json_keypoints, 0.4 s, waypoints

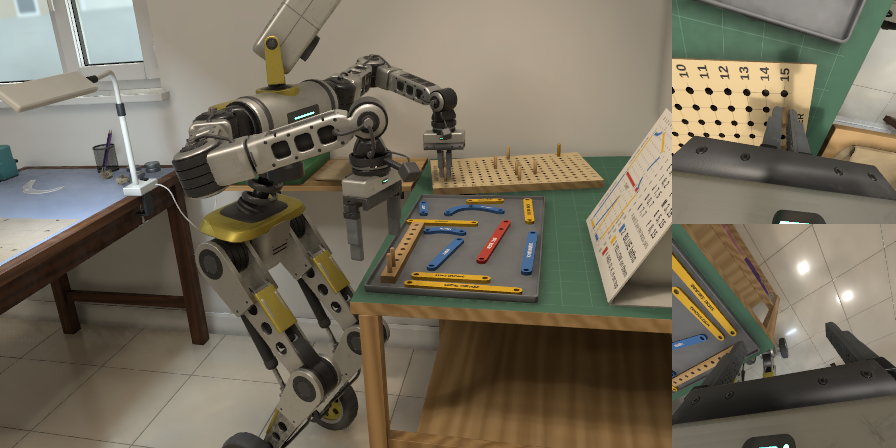R 490 -310 163, 0 0 -100, 0 -100 0, 110. L 247 447 49, 0 0 -100, -95 -30 0, 9. Base. Camera 1038 -1152 564, -56 75 -34, 82 57 -9
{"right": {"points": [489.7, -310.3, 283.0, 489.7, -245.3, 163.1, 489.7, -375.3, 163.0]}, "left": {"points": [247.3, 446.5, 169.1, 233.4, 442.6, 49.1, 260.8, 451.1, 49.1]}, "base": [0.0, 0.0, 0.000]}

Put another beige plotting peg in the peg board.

{"right": {"points": [489.6, -310.4, 283.0, 489.6, -245.3, 163.0, 489.7, -375.3, 163.0]}, "left": {"points": [247.2, 446.4, 169.1, 225.3, 440.1, 49.1, 268.9, 453.6, 49.1]}, "base": [-0.2, -0.1, 0.001]}
